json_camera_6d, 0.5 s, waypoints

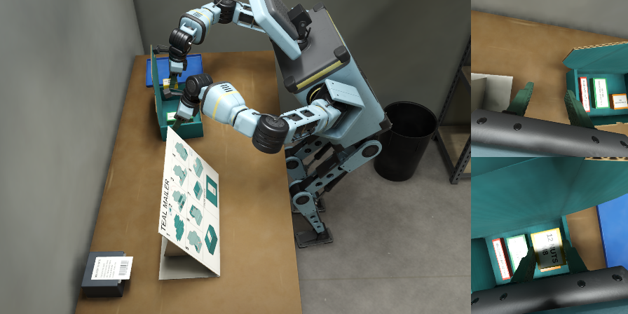R -266 -310 1926, -27 68 68, -14 -73 67, 45. L -217 -125 1684, -47 55 69, 9 -74 66, 56. Base. Camera 1323, -4 -68 -74
{"right": {"position": [-0.266, -0.310, 1.926], "rotation": [-0.954, -0.087, -0.285, -0.135, -0.726, 0.674], "gripper": 0.045}, "left": {"position": [-0.217, -0.125, 1.684], "rotation": [-0.879, -0.374, -0.296, 0.094, -0.745, 0.660], "gripper": 0.056}, "base": [0.000, 0.000, 0.000]}

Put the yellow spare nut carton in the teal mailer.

{"right": {"position": [-0.272, -0.230, 1.982], "rotation": [-0.954, -0.095, -0.285, -0.130, -0.726, 0.676], "gripper": 0.043}, "left": {"position": [-0.217, -0.126, 1.684], "rotation": [-0.879, -0.374, -0.297, 0.094, -0.745, 0.660], "gripper": 0.056}, "base": [0.000, 0.000, 0.000]}
